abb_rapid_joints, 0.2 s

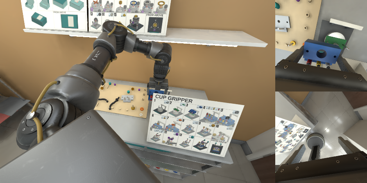R joints 134 30 -120 93 -84 37 145, 528 -289 376, 0 0 -100, 0 -100 0, 110. L joints 106 35 -118 97 -70 11 4, 547 297 145, 0 0 -100, 56 -83 0, 100. Torso joints 818. Base. Head 44 44. Camera 110 56 638, 52 49 -70, 69 -73 0
T_ROB_R: MoveAbsJ [133.9,30.4,-119.5,93.3,-84.1,36.6,144.9], vmax, fine, tool0;
T_ROB_R: g_MoveTo 110.0;
T_ROB_L: MoveAbsJ [106.3,35.3,-117.9,96.8,-70.3,10.9,4.1], vmax, fine, tool0;
T_ROB_L: g_MoveTo 99.7;
Set_torso [817.8];
Set_base [0.0,0.0,0.0];
Set_head [43.5,44.1];

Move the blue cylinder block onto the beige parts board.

T_ROB_R: MoveAbsJ [133.7,30.5,-119.6,93.2,-83.9,36.4,144.8], vmax, fine, tool0;
T_ROB_L: MoveAbsJ [106.1,41.6,-119.8,98.4,-69.7,9.2,-0.6], vmax, fine, tool0;
T_ROB_L: g_MoveTo 89.7;
Set_torso [818.7];
